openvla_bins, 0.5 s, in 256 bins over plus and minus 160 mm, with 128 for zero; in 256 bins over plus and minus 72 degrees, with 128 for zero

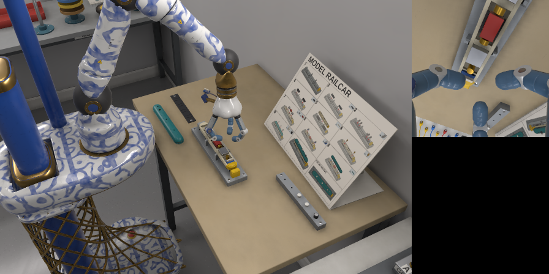R 70 5 1246, 5 86 50, 95 -20 24, 36, tips 0 -27 133, 23 13 133, -22 13 132. Base. Camera 950, -3 -74 -67

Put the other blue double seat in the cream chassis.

114 75 172 127 76 101 66 128 128 128 128 128 128 128 128 128 128 128 128
